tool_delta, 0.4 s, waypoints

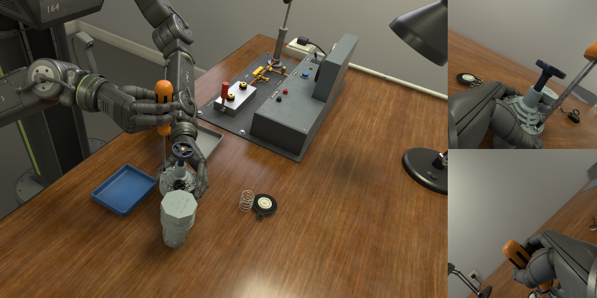R -50 322 457, 94 10 32, 32 -4 -95, 16, tips 14 26 104, 21 54 104, 6 56 105, -9 36 47, -18 35 42. L -33 496 429, -39 31 -87, -91 0 42, 71, tips 13 1 105, 17 -87 105, 3 -78 107, -11 -77 103, -23 -77 90. Camera 566, 8 67 74, 99 -12 0

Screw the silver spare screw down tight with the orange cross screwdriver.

R501497496539501496499t500500500i500500500r500500500l500500500 L499500500500500500486t497480501i499508502m500514499r502502500
